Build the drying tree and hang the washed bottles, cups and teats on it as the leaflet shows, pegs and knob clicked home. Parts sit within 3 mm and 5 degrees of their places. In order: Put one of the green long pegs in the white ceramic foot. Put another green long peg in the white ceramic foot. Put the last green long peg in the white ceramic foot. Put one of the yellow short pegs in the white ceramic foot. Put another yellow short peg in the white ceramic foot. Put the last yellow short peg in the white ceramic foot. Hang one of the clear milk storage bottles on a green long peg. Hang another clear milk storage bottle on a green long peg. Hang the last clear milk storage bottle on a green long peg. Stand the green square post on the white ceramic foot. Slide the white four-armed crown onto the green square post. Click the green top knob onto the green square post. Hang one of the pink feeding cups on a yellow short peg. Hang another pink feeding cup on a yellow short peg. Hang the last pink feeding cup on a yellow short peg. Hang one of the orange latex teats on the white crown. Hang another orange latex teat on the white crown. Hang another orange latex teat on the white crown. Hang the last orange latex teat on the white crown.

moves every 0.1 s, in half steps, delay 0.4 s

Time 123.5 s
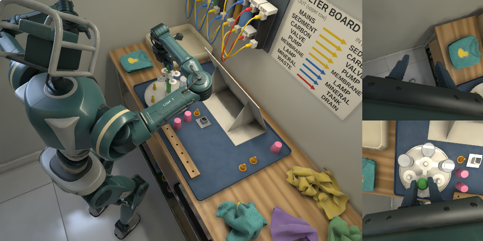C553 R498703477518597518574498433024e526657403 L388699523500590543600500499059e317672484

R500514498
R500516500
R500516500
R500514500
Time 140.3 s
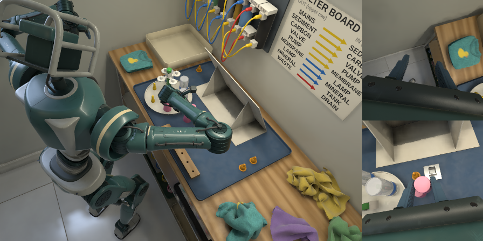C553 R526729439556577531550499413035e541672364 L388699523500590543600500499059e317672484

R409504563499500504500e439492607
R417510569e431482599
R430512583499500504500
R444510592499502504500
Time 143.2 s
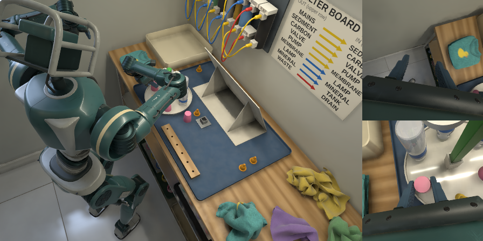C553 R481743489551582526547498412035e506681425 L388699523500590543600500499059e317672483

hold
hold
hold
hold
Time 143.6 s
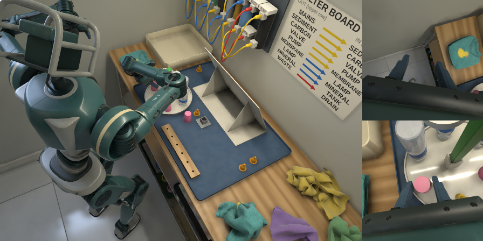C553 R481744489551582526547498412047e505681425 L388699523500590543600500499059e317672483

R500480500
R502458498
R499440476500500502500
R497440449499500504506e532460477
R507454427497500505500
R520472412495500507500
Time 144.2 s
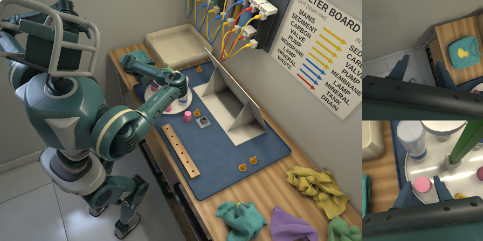C553 R481741489551582526547498412048e506680425 L388699523500590543600500499059e317672483

R530490403495500507500
R539504404495502505500
R548510412495502505500
R558514420495500507500
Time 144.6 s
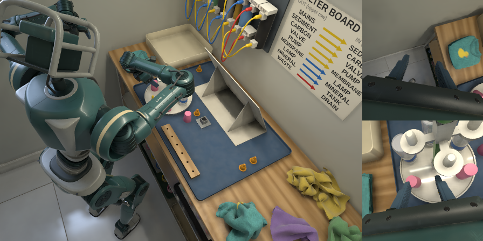C553 R481730477549584525548499412054e512673421 L387699523500590543600500499059e317673484

R571514430495500507500
R582514442495500505500e550496401
R591512456495502505500
R593512468497502505500
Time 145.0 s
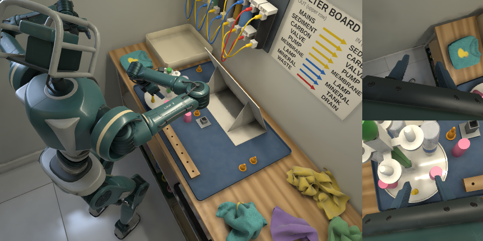C553 R490730458545586523548499412054e526672406 L388699523500590543600500499059e317672484

R591518474497500505500
R584522480497500505500
R560528485497500505500
R533528491
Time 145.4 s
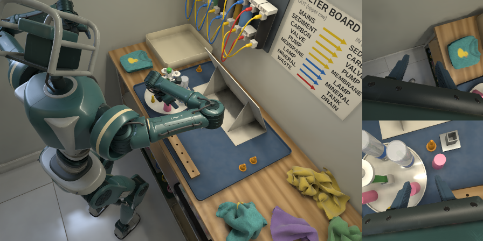C553 R508733446541589520547499412054e537672385 L388699523500590543600500499059e317671483

R516518497
hold
hold
hold
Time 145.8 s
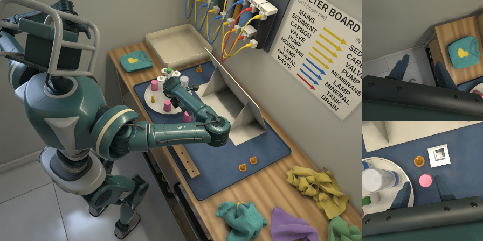C553 R523738442537591519547499412054e540675369 L388699523500590543600500499059e317671483

R498518500
R498534500
R498540498
R498534500
R498522500e499504506
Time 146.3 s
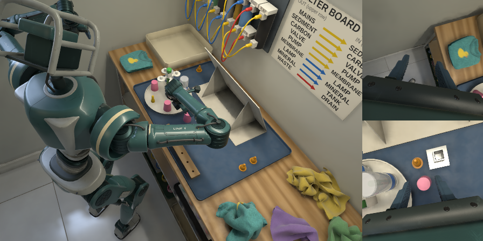C553 R525740442537591519547499412054e541676367 L388699523500590543600500499059e317671483

hold
hold
R500498500500500500471
hold
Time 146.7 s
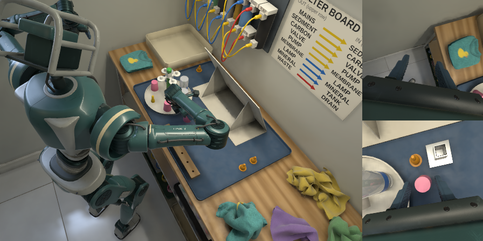C553 R524747442537591519547499412054e540679369 L388699523500590543600500499059e317671483

hold
hold
hold
hold
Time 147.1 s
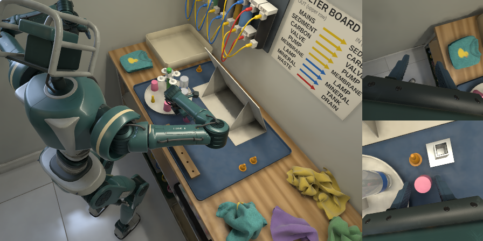C553 R524748442537591519547499412050e540679369 L388699523500590543600500499059e317672483

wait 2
R500476500500498500500
R496450501500496500500
R480424500500490500500
R459414501500486500500
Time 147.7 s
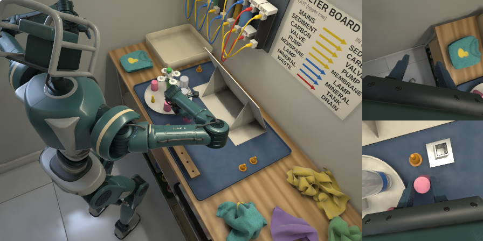C553 R524748442537591519547499412035e540679369 L388699523500590543600500499059e317672483

R430430499500484500500e496464521
R406454500498484500500
R394476511498484500500
R391488528500484500500
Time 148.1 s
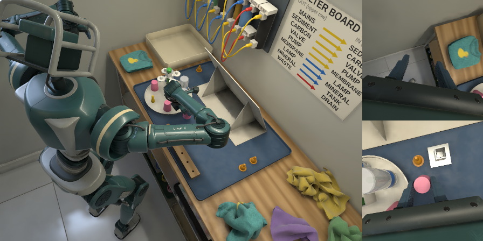C553 R522738442536591520551499414035e541675368 L388699523500590543600500499059e317672483

R402494550500484500500
R415494570500484502500e458490601
R430498585500484502500
R441504586502484500500
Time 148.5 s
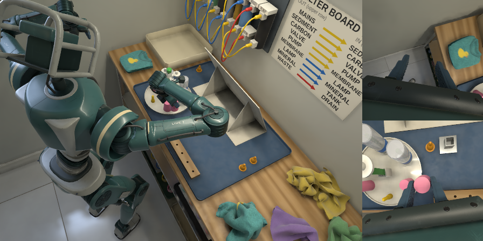C553 R504727443534591524561499421035e539669377 L388699523500590543600500499059e317672484

R459518566502486500500
R476524540502490500500
R491518516
hold
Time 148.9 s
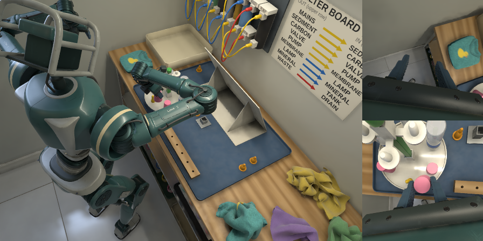C553 R484726459531591528571498429035e527669404 L388699523500590543600500499059e317671483

hold
hold
R502516500
R502534500
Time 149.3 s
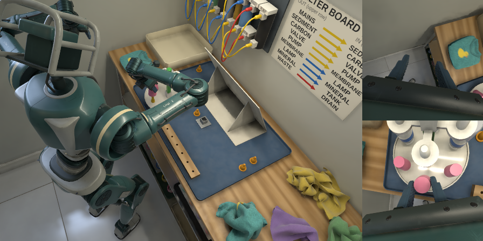C553 R479730466529591531575498434035e524671408 L388699523500590543600500499059e317672483

R502548500498500500500
R500552500
R500544500
R500530500
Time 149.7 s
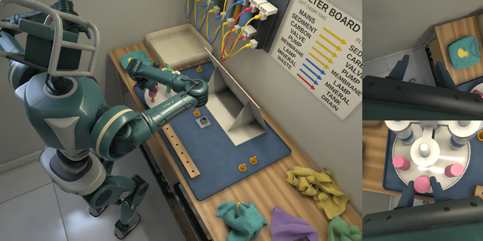C553 R479732466529591531575498434035e525671408 L388699523500590543600500499059e317672483

R500520500
R500512500
R500506500
hold
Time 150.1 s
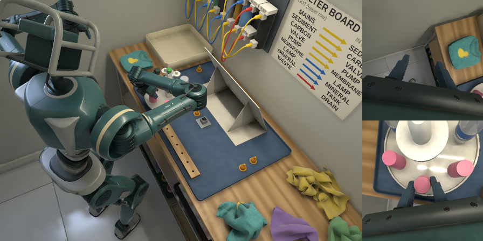C553 R480742466529591530575498433035e524677409 L388699523500590543600500499059e317672483

hold
R500502498500500500510
R500502498500500500504
hold
hold
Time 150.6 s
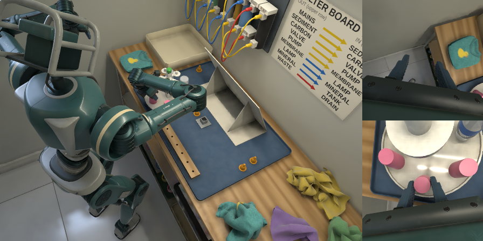C553 R480744467529591530575498433035e524679409 L388699523500590543600500499059e317672483

R500500502500500500510
hold
hold
hold
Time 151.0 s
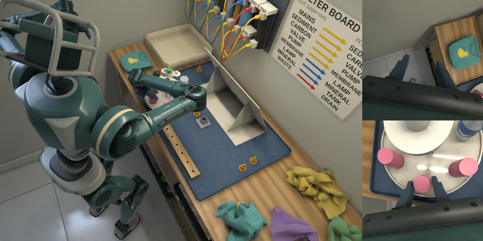C553 R480744466529591530575498433039e524679409 L388699523500590543600500499059e317672483

hold
hold
R500478500e502480500
R504456499
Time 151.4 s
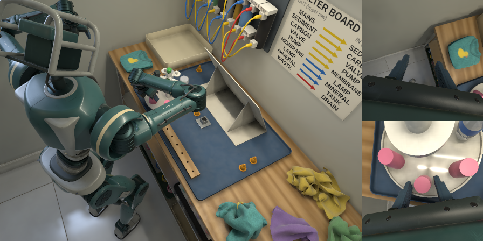C553 R480744467529591530575498433049e524679409 L388699523500590543600500499059e317672483

R521438491500498500500
R543436481500496502493
R569452467500494502500
R585476459500492500500
R591494458500492500500
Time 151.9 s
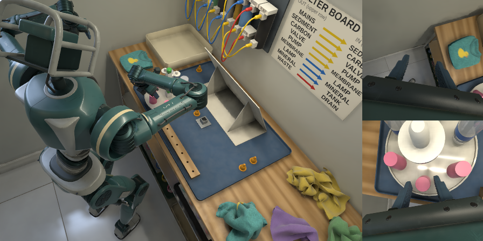C553 R480738466529591530575498434049e524676408 L387699523500590543600500499059e317672483

R593502457498492500500e539498395
R593506457498492498500e531498395
R595510459500494498500e520504402
R597518465500494500500e511512410
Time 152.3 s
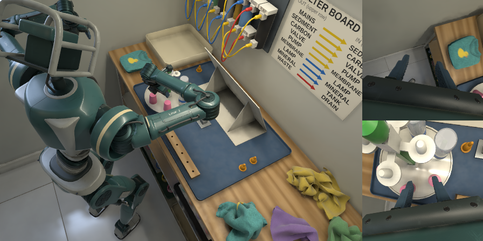C553 R496730459526591532578499438042e534671393 L388699523500590543600500499059e317672483

R595524475500492500500
R587536494500492500500
R578546510500494500500
R555544519500496500500
